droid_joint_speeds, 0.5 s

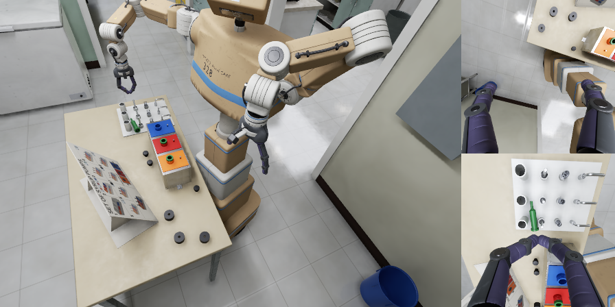R joints 95 82 -113 111 -73 -6 -41, 267 -490 245, 0 0 -100, -94 35 -1, 0, tips 0 -6 146, 0 6 147. L joints -9 147 26 126 -54 47 -110, 287 331 517, 0 0 -100, 0 -100 0, 126, tips 0 75 146, 0 -74 147. Torso joints 664. Base. Camera 688 586 1093, -49 -39 -78, -71 70 10

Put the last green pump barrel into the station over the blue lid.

[-0.17, -0.03, -0.01, -0.04, 0.23, -0.04, 0.55, 1.00, 0.000, -0.011, 0.006, 0.000, 0.016, 0.010, 0.00, 0.00, 0.00, 0.00, 0.00, 0.00, 0.00, 0.00, 0.000, 0.000, 0.000, 0.000, 0.000, 0.000, 0.000, 0.000, 0.000, 0.000]
